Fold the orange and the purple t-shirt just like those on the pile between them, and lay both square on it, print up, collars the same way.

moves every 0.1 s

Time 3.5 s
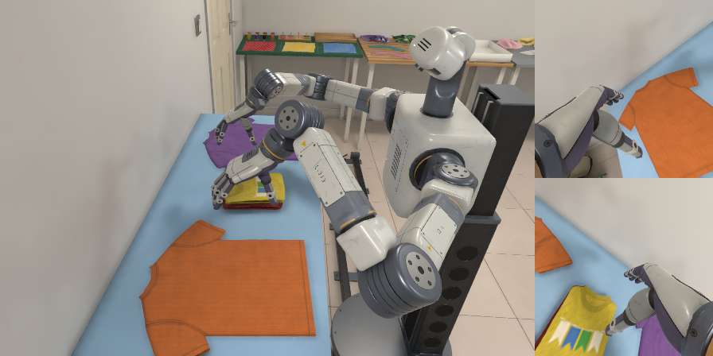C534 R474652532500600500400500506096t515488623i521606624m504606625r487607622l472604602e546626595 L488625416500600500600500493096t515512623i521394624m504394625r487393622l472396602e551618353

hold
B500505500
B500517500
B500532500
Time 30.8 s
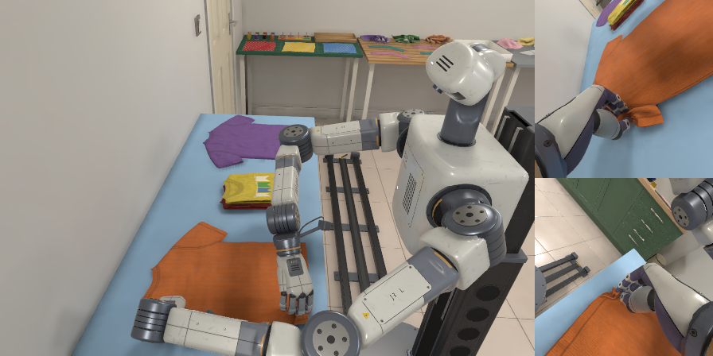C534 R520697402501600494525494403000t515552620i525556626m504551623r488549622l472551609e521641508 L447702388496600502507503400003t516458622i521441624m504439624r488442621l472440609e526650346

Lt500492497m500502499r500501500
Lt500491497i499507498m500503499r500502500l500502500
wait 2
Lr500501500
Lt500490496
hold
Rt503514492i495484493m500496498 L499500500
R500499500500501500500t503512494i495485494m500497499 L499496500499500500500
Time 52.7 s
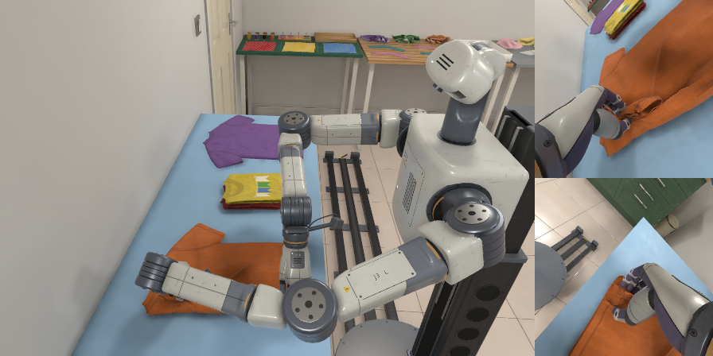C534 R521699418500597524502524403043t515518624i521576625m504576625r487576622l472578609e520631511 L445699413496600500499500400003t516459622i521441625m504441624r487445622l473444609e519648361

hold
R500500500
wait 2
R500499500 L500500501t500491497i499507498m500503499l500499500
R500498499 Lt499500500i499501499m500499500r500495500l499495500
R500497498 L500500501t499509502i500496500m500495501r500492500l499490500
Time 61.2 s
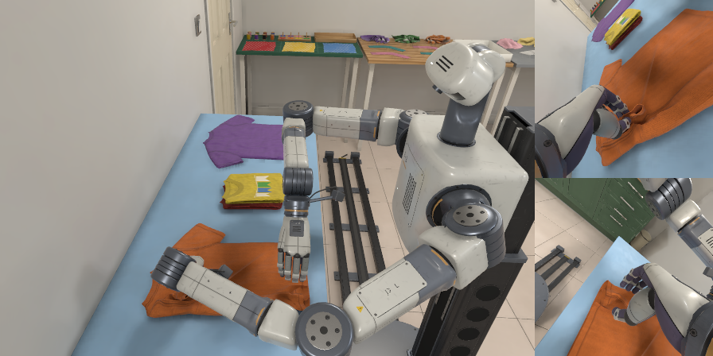C534 R520683420500600500494500400043t515518624i521576625m504576625r487576622l472578609e523628526 L454694413497600502499502400000t516458622i521443625m504442624r487446622l472444609e524650350

L500489506494500500500
L500489508493500500500
L500489510493500500500
L500490511493500500500
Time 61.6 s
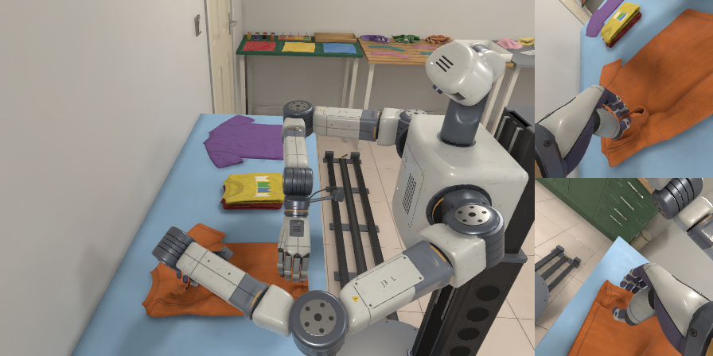C534 R520683420500600500494500400043t515518624i521576625m504576625r487576622l472578609e523628526 L454689416496600492499492400000t516458622i521443625m504442624r487446622l472444609e521646353

L499491510493500500500
L500492510493501500500
L499493508494500500500
L500496505496500500500
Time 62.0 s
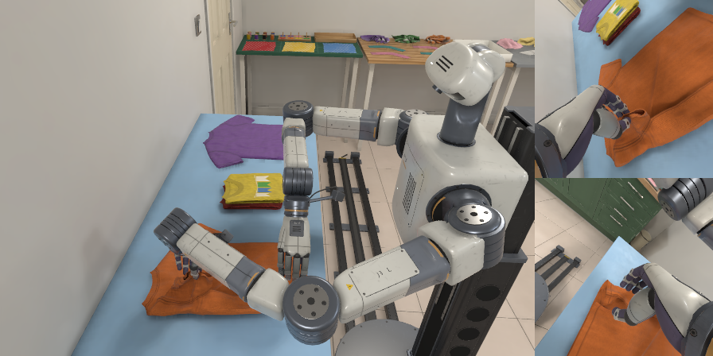C534 R520683420500600500494500400043t515518624i521576625m504576625r487576622l472578609e523628526 L454686420496599483499483401000t516458622i521443625m504442624r487446622l472444609e518642357

hold
Lm500501500
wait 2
Lt500493498
Li500507498
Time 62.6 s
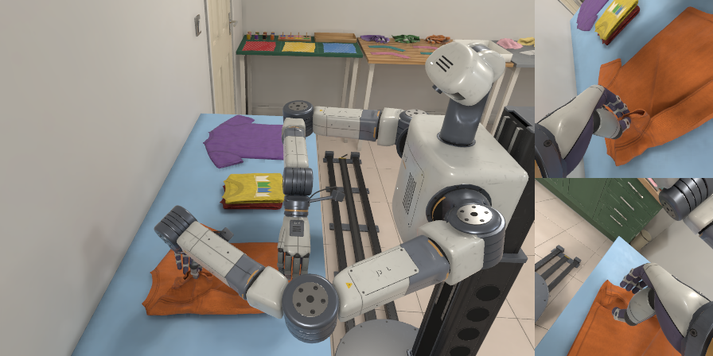C534 R520683420500600500494500400043t515518624i521576625m504576625r487576622l472578609e523628526 L454686420496598482499482402000t516457622i521443625m504443624r487446622l472444609e518642358

L500500501499500500500
L500501503497500500500m500502500
L500502506496500500500r500501500l500501500
L500503508494500500500t501492497
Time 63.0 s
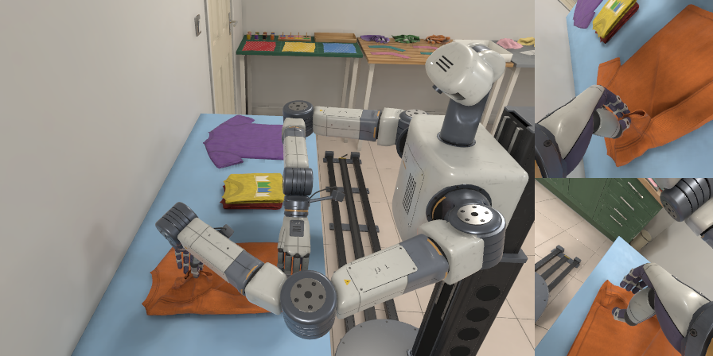C534 R520683420500600500494500400043t515518624i521576625m504576625r487576622l472578609e523628526 L454687421496598478499478402000t516458622i521443625m504443624r487447622l472445609e517641359

L500504508493500500500m500502499
L500505508492500500500i499508497
L499505509492500500500e494492516
L499506510491500500500
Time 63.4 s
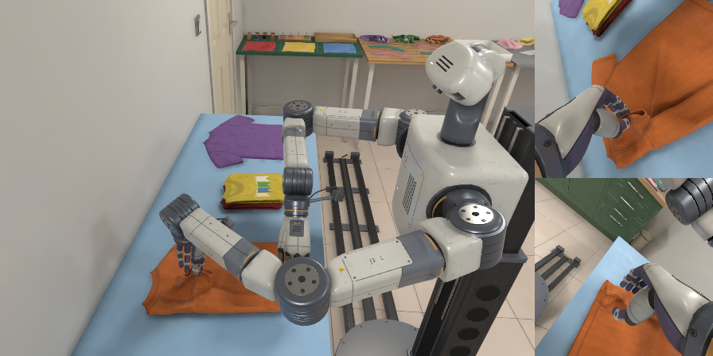C534 R520682420500600500494500400043t515518624i521576625m504576625r487576622l472578609e523628526 L454689424496594467499467405000t516458622i521443625m504444624r487447622l472445609e515639365

L500507511491500500500
L500509511491500500500
L500510510491500501500
L500510509490500500500
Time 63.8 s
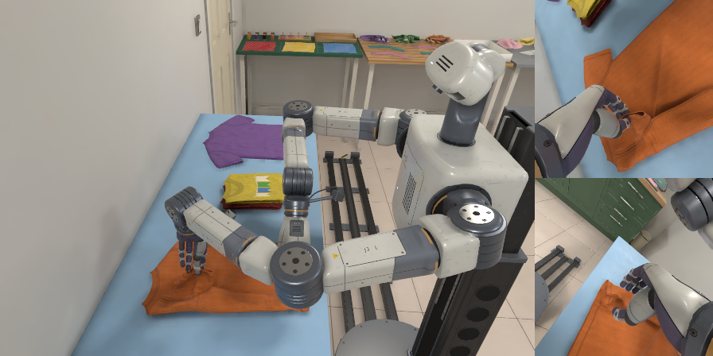C534 R520683420500600500494500400043t515518624i521576625m504576625r487576622l472578609e523628526 L454692428496589455499455411000t516458622i521443625m504444624r487447622l472445609e513638373

L500510510491500500500
L500510509492500500500
L500510508493500500500
L500509507494500500500
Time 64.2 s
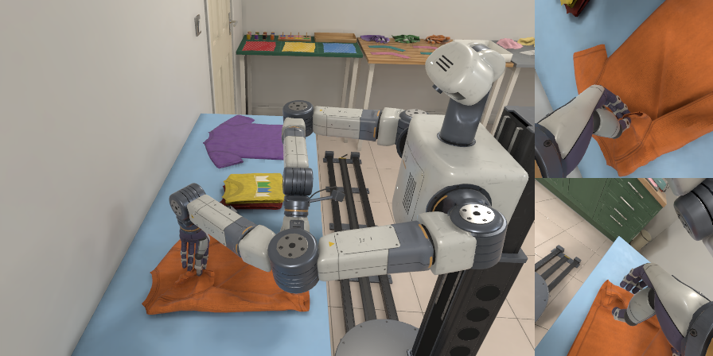C534 R520683420500600500494500400043t515518624i521576625m504576625r487576622l472578609e523628526 L454696431497584445499445416000t516458622i521443625m504444624r487447622l472445609e513638383

L500506505495500501500
L500503502
hold
hold
hold
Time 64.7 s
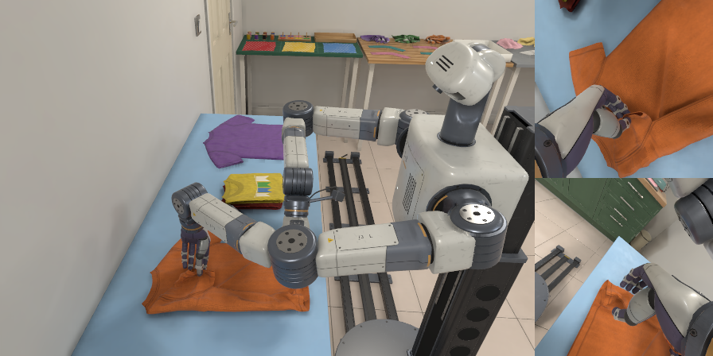C534 R520683420500600500494500400043t515518624i521576625m504576625r487576622l472578609e523628526 L454697432496582442500442418000t516458622i521443625m504444624r487447622l472445609e512638386

R501499511500502500500t500502500i500499500r500495500l500495500 L500500499t501494498i500506498m500501500r500499500l500499500
R501497522500503500500t501508499i500497500m500499500 Lt500501500i500501499m500497501r500495500l500495500
R501496527500503500500t500502500i500499500m500500501 L501500499t499510501i500494500m500493501r500490500l500492500
R501496527500503500500t500507499i500496500m500498500r500499500 L501499499t499512502i500493500m500493501r500490500l499491500
